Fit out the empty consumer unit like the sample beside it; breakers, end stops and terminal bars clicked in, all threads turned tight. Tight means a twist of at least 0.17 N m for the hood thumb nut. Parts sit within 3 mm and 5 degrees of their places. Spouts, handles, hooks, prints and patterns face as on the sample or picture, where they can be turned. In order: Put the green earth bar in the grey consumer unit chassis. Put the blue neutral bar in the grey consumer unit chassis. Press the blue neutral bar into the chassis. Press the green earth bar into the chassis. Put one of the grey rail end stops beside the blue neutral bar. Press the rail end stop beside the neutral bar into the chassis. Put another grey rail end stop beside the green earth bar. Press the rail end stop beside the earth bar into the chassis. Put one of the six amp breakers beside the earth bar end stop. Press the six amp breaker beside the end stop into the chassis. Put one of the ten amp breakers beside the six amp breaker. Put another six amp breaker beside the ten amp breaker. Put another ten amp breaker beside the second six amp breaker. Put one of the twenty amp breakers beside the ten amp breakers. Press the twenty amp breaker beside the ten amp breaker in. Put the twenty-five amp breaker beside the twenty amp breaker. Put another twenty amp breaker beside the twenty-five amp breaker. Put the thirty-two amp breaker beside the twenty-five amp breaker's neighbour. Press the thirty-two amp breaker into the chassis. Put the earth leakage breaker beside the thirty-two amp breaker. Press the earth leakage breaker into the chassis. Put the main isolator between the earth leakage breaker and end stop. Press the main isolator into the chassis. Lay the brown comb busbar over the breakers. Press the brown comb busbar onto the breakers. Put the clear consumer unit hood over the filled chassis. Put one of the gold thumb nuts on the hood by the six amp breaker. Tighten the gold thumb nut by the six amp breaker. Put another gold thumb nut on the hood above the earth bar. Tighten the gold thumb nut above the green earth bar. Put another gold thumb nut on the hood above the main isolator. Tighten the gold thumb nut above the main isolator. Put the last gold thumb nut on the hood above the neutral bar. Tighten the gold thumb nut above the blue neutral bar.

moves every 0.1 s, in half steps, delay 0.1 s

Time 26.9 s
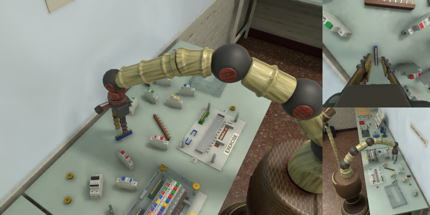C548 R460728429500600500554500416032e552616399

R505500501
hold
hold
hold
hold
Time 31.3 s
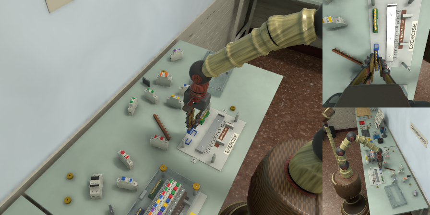C548 R536719427500600500585500447012e603578391

R504536500
R504518500
R502504499
hold
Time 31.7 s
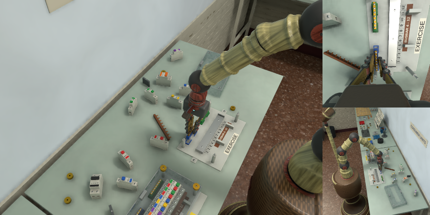C548 R536728427500600500585500447012e599581393

hold
hold
hold
R503510501
R504522502
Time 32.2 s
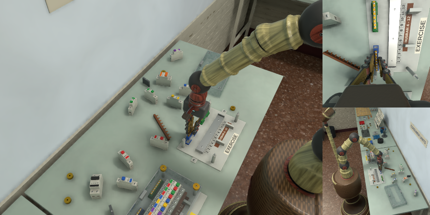C548 R536728427500600500585500447012e599582393

R503526501
R501520502
R503516501
R503516501
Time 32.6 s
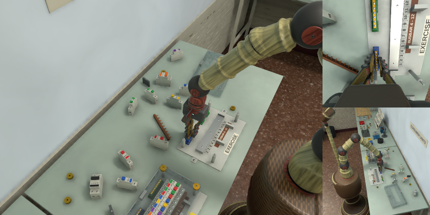C548 R536734427500600500585500447012e595584395

R503522501
R503528501
R503538501
R503548501
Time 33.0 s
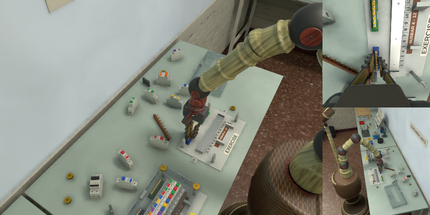C548 R536736427499600500585501447012e594585396

R503548501
R503542501
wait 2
R503530501
R503518501
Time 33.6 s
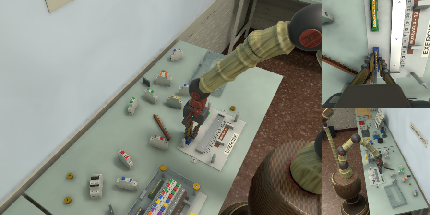C548 R536737427499600500585501447012e593586396

R503504501
R503494501
R503490501
hold
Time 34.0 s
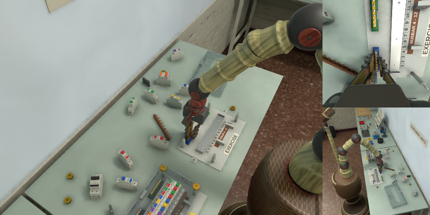C548 R536737427500600500585500447012e594586396

hold
R503484501
R503472501
R503464498
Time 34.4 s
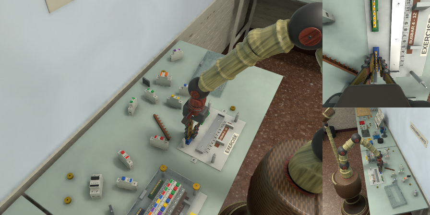C548 R536735427500600500585500447012e595585395

R503464498
R502472499
R501484502
R501492502
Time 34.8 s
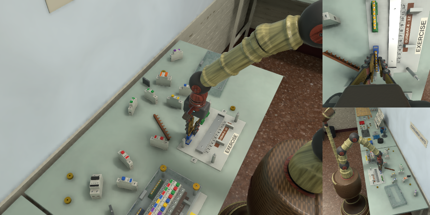C548 R536728427500600500585500447012e599582393

hold
hold
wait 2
R503498498
hold
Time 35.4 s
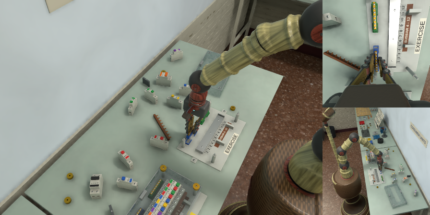C548 R536728427500600500585500447012e599581393

R502498499
hold
hold
R503512501
R503526501
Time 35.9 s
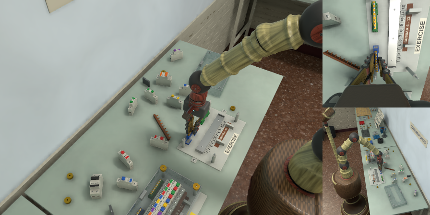C548 R536728427500600500585500447012e599581393

R503532501
R500526500
R502520499
R502520499
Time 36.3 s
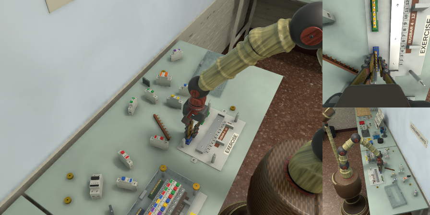C548 R536735427500600500585500447012e595584395

R503524501
R503528501
R503540501
R503550501
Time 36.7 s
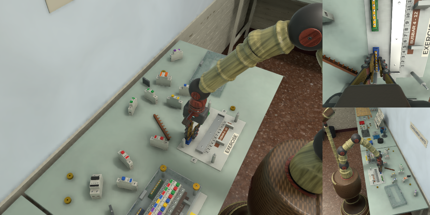C548 R536737427499600500585501447012e593586396

R503552501
hold
hold
R503536501
R503520501
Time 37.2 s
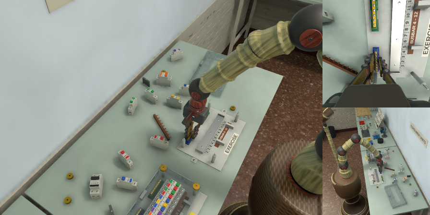C548 R536737427499600500585501447012e592586397

R503506501
R503494501
R503492501
hold
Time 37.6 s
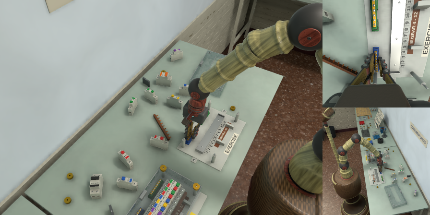C548 R536737427500600500585500447012e594586396

R503492498501500502500
hold
hold
R503486501
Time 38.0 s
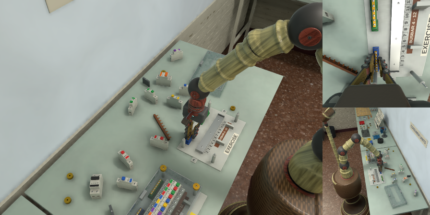C548 R536736427500600500585500447012e594585395

R503474501
R503464501
R502464499
R502472499
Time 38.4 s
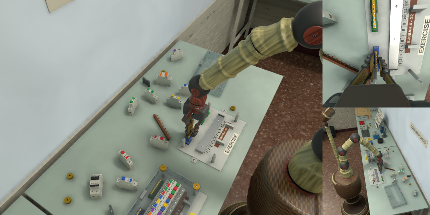C548 R536732427500600500585500447012e597583394

R503484501
R503492501
hold
hold
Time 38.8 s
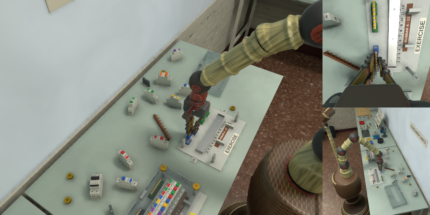C548 R536728427500600500585500447012e599582393

R502512499
R502526499
R503532501
R501526502
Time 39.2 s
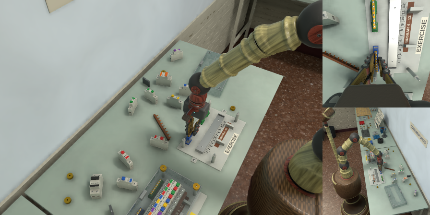C548 R536731427500600500585500447012e597583394

R503520501
R502518499
R502522499
R502528499
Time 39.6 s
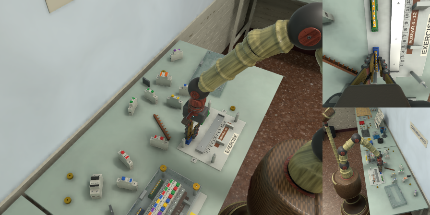C548 R536737427500600500585500447012e594585396

R502540499
R503550501
R503552501
hold
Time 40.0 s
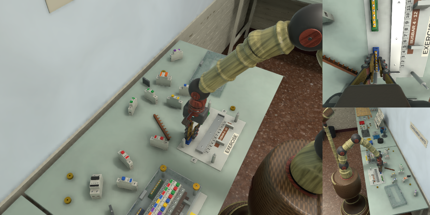C548 R536737427499600501585501447012e592586396

hold
R502536499
R502520499
R502508499
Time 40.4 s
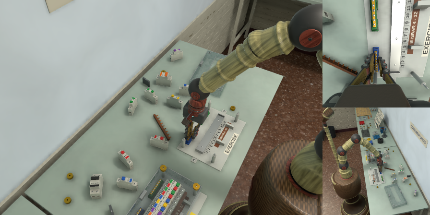C548 R536737427499600500585501447012e592586396

R502496499
R503494501
hold
hold
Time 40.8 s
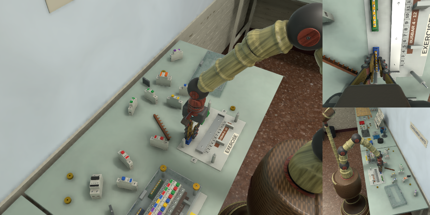C548 R536736427500600500585500447012e594586396

R502484499
R502472499
R503462501
R504464500
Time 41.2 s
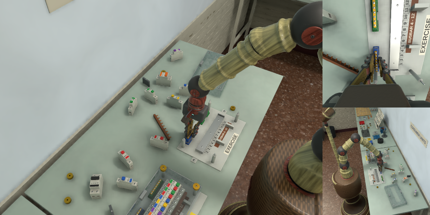C548 R536733427500600500585500447012e595584395

R503470501
R502482499
hold
hold
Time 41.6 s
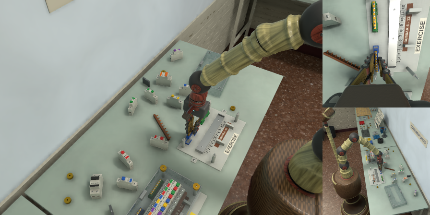C548 R536728427500600500585500447012e599582393

hold
R503512501
R503526501
R503532501
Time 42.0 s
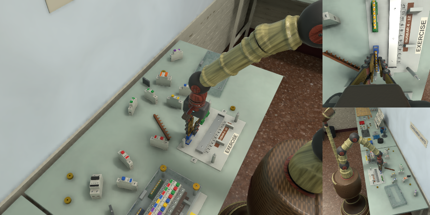C548 R536730427500600500585500447012e598582393

R501526502
R503520501
R503520498
R503524498
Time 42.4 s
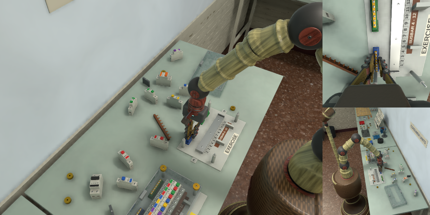C548 R536736427500600500585500447012e594585395

R503530501
R503540501
R503550501
R503552501
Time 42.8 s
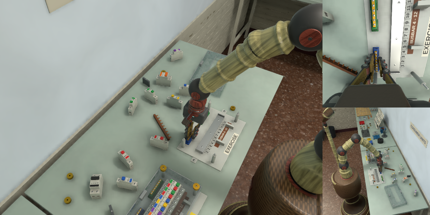C548 R536737427499600501585501447012e593586396

hold
hold
R503536501
R503522501
R503508501
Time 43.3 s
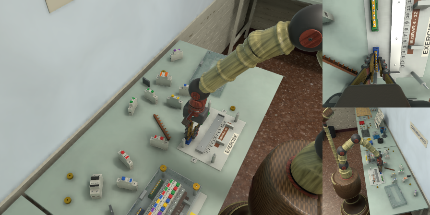C548 R536737427499600500585501447012e592586396

R503496501
R503494501
hold
hold
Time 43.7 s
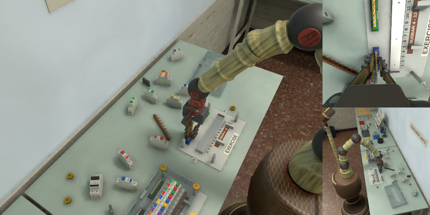C548 R536736427500600500585500447012e594586396

R503484501
R503472501
R502464499
R503464498
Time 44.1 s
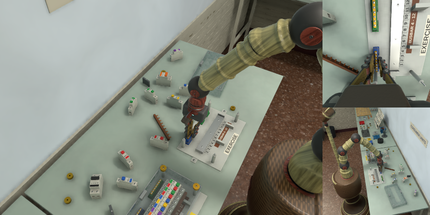C548 R536734427500600500585500447012e596584395

R502470499
R503482501
R503492501
hold
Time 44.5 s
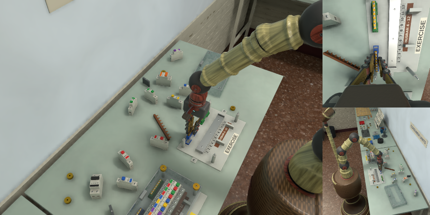C548 R536728427500600500585500447012e599582393

hold
R502510499
R502522499
R502528499
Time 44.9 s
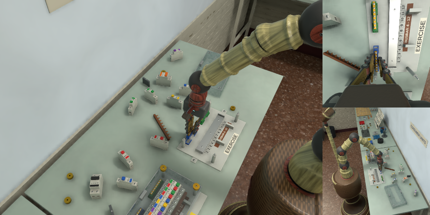C548 R536729427500600500585500447012e598582393

R501526502
R503522501
R503516501500500500510
R502508499
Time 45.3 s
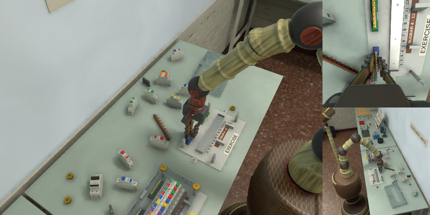C548 R536735427500600500585500447012e595585395

hold
hold
hold
hold
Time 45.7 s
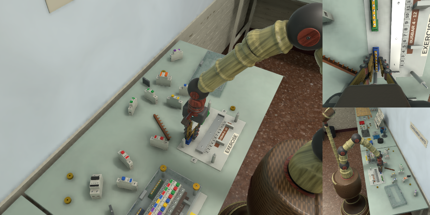C548 R536737427500600500585500447022e594586396

R503496501
R504488500
R503480498
R502478499
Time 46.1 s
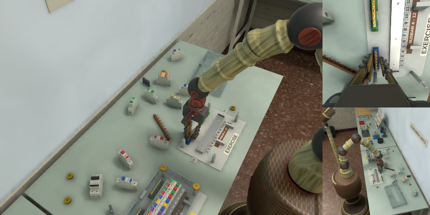C548 R536735427500600500585500447023e594585395

R502482499
hold
Re490492506
R503498501500500500477
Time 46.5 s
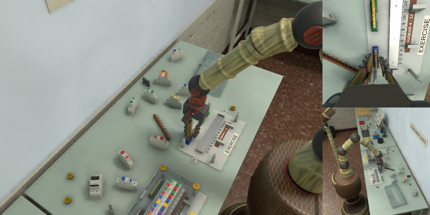C548 R536733427500600500585500447023e596584394

hold
hold
hold
hold
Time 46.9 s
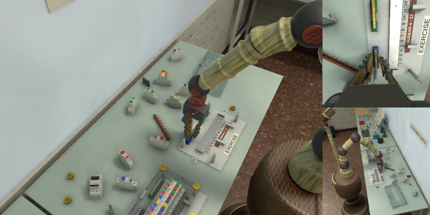C548 R536733427500600500585500447022e595583395

hold
hold
R502496499
hold
